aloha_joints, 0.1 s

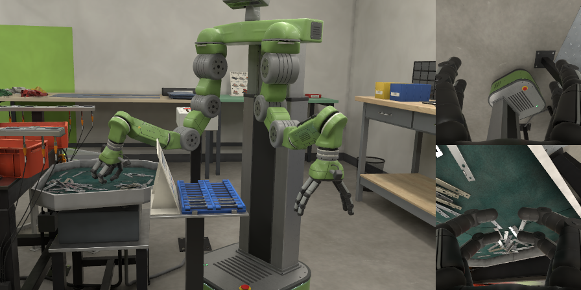R joints 0 7 19 87 112 130 104, 536 -285 61, 13 -35 -93, 93 37 -1, 24, tips 18 -20 130, 18 20 131, -18 20 131, -18 -20 131. L joints 64 -26 78 59 58 -145 140, 245 540 114, 0 0 -100, 83 -56 0, 126, tips 18 74 147, 18 -74 147, -18 -74 147, -18 74 147. Torso joints 534. Base. Camera 1234 1228 514, -63 -75 -18, -77 64 2
[1.125, -0.452, 1.367, 1.032, 1.014, -2.534, 2.436, 1.00, 0.018, 0.074, 0.147, 0.018, -0.074, 0.147, -0.018, -0.074, 0.147, -0.018, 0.074, 0.147, 0.001, 0.119, 0.334, 1.513, 1.953, 2.272, 1.817, 0.19, 0.018, -0.020, 0.130, 0.018, 0.020, 0.131, -0.018, 0.020, 0.131, -0.018, -0.020, 0.131, 0.534, 0.000, 0.000, 0.000]

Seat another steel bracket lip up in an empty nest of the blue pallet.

[1.125, -0.452, 1.367, 1.032, 1.014, -2.535, 2.436, 1.00, 0.018, 0.074, 0.147, 0.018, -0.074, 0.147, -0.018, -0.074, 0.147, -0.018, 0.074, 0.147, 0.097, 0.304, 0.236, 1.340, 2.048, 2.118, 1.936, 0.19, 0.018, -0.020, 0.131, 0.018, 0.020, 0.131, -0.018, 0.020, 0.131, -0.018, -0.020, 0.131, 0.534, 0.000, 0.000, 0.000]
